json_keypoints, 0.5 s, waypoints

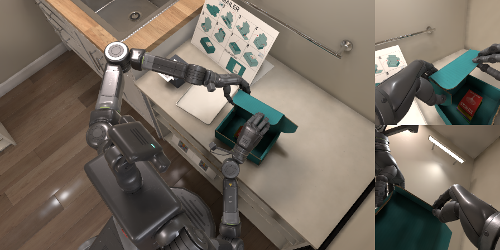R 536 -32 1006, 96 23 -18, 17 4 98, 0, tips 15 38 124, 21 50 125, 5 50 123, -13 50 121, -27 47 109. L 563 89 968, 14 -53 -83, -95 17 -27, 47, tips 12 -9 124, 21 -75 125, 4 -66 125, -13 -66 122, -28 -72 110. Base. Camera 65 -318 1979, 22 40 -89, 78 -63 -9
{"right": {"points": [421.3, -60.2, 1026.8, 534.3, -32.6, 996.0, 537.7, -31.8, 1015.7], "thumb": [15.1, 37.9, 123.7], "index": [21.0, 49.9, 125.4], "middle": [5.5, 50.3, 123.2], "ring": [-13.1, 50.1, 120.8], "little": [-27.5, 47.4, 108.7]}, "left": {"points": [546.8, 153.3, 1067.8, 531.2, 95.1, 958.7, 595.0, 83.4, 976.6], "thumb": [12.4, -8.5, 123.9], "index": [21.1, -75.3, 125.4], "middle": [4.0, -66.3, 125.2], "ring": [-12.6, -66.5, 121.7], "little": [-27.8, -71.6, 109.5]}, "base": [0.0, 0.0, 0.000]}

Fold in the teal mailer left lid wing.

{"right": {"points": [426.1, -58.4, 1053.6, 535.4, -31.6, 1010.8, 540.8, -30.3, 1030.1], "thumb": [18.7, 72.4, 104.9], "index": [19.1, 31.7, 116.5], "middle": [5.1, 41.4, 118.2], "ring": [-12.0, 46.4, 119.1], "little": [-27.4, 47.3, 108.7]}, "left": {"points": [545.9, 152.0, 1067.7, 540.3, 88.0, 961.8, 599.3, 85.1, 978.2], "thumb": [15.0, -9.8, 124.1], "index": [21.1, -75.7, 125.3], "middle": [4.0, -56.5, 125.3], "ring": [-12.6, -56.2, 121.8], "little": [-28.0, -60.5, 109.6]}, "base": [0.1, 0.0, 0.000]}
